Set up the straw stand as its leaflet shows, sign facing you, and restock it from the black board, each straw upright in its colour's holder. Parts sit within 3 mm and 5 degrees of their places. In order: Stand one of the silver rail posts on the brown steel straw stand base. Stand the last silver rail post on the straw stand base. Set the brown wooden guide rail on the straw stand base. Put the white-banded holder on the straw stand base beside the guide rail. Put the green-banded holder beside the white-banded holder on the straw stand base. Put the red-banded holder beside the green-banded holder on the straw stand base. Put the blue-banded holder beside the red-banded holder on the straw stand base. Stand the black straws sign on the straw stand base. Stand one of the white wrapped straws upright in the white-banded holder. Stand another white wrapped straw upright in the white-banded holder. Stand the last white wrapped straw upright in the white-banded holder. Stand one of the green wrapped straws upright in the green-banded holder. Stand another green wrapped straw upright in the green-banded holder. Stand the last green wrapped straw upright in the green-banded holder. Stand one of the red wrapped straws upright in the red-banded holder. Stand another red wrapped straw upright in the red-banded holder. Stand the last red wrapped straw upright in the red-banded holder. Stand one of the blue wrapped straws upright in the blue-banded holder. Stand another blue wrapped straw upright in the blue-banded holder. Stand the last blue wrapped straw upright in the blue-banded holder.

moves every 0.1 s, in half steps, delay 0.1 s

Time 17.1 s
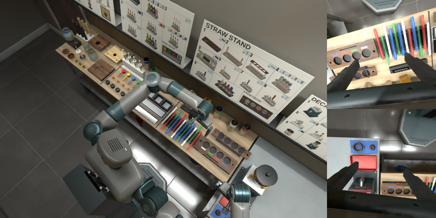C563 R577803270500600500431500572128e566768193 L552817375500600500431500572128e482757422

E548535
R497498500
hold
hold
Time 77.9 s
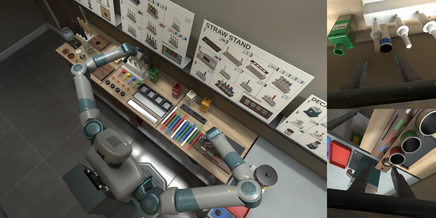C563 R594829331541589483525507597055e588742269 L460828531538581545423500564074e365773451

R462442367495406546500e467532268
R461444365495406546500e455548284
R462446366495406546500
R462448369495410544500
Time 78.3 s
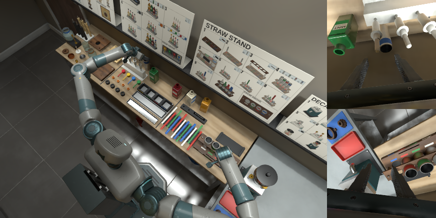C563 R588820310523597497473509596055e584745232 L460828531538581545423500564074e365773451

R468456385496422538500
R473464407495440531500
R482476439495460522500
R489486465
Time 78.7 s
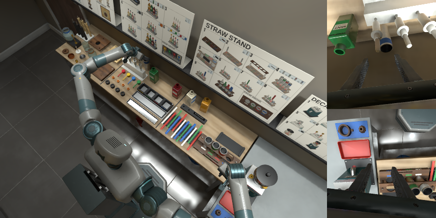C563 R583814293504600502436501577055e576755209 L460828531538581545423500564074e365773451

R494492484497490505500
hold
R499498496
hold
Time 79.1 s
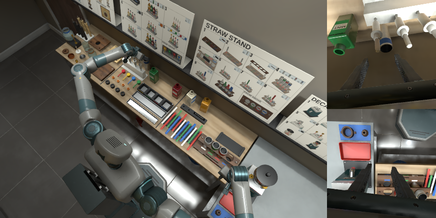C563 R582812291500600500431500572055e575757206 L460828531537581545423500564074e365773451

L499498498502500499496
L497514508497500503500
L497542524492500506500
L498570538488500510500
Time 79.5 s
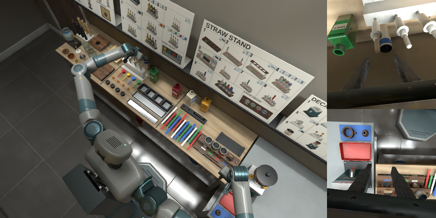C563 R582813290500600500431500572055e575757206 L460829531537581545423500564070e365773451

L504592544485500513500
L508590540486500512500
L509576529489500509500
L507550518
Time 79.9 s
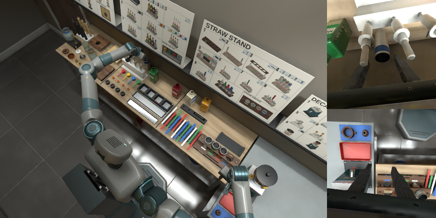C563 R583813291500600500431500573055e575757206 L461842538532587538423500564070e375776454

L504526507497500503500
hold
L500500500
hold
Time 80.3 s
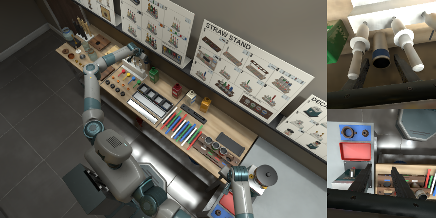C563 R582813290500600500431500572055e575757206 L461847540531588536423500564070e380778456

hold
hold
R499498498
hold
hold
L497498500
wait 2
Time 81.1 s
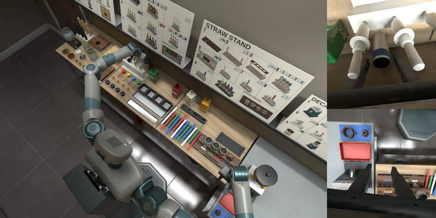C563 R582813291500600500431500573055e575757206 L462847540530588536423500564070e381778456

hold
L499496498500500500460
L499496498500500500460
L499496498500500500460
L500498497500500500490
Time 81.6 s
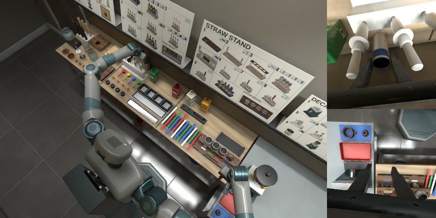C563 R582812291500600500431500573055e575757206 L461847540530588536423500564047e381778456

L500498497500500500490
L505486490503500497490
L516466481508502494500
L540442463514504486500
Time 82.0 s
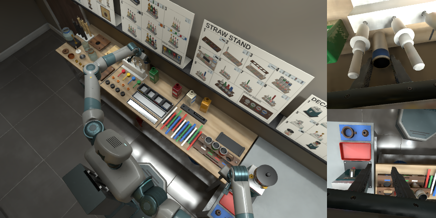C563 R582813291500600500431500573055e575757206 L462847540531588536423500564047e381778456

L572420439520506480500
L597410417523508475500
L614408400523510472500e478482495
L618412392521512472500
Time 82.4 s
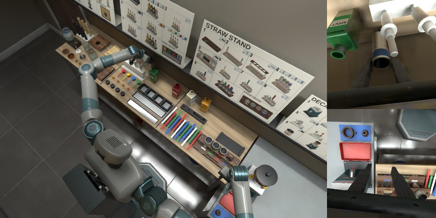C563 R582812291500600500431500573055e575757206 L473836531540580545425501566047e375776454

L615422386518514474500
L613432380516514479500
L612438373513516481500
L613442364513516484500
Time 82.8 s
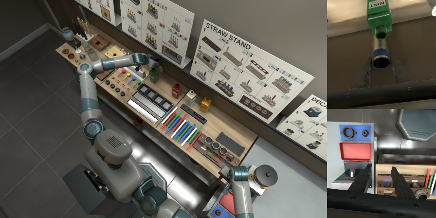C563 R582813291500600500431500573055e575757206 L491824513553569549430503571047e374774454

L613442361512518487500
L615440360512520490500e570492517
L616440359512522492500e584482515
L615440357510522497500
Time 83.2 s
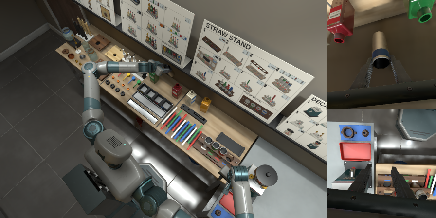C563 R583812291500600500431500573055e575757206 L509815492562562548437503578047e380775456

L612446357509522498500
L608450353506522500500
L604458348504524502500
L600466343501524504500
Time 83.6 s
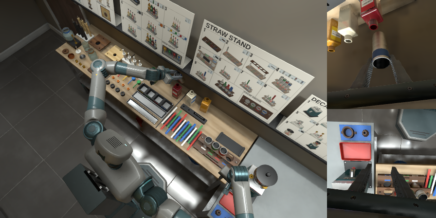C563 R583813290500600500431500573055e575757206 L527807470568560543447499585047e395771458

L598476343500524506500
L598486343499524508500e636474487
L601494341498524510500e642472479
L603500341498526510500
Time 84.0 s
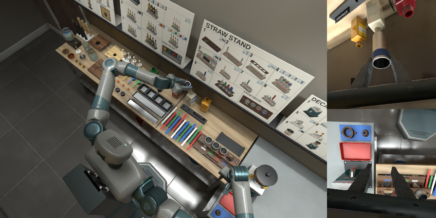C563 R583813290500600500431500573055e575757206 L542804446570562534458498591047e415768457

L605504340498526510500
L605508340498526507500
L605510340498524507500
L605510340498524507500
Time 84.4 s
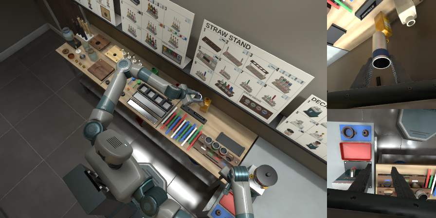C563 R583813290500600500431500573055e575757206 L559805421571566524471497596047e438764452

L605510340497524508500
L606508338497526508500
L605508340497526508500
L605508340499526508500
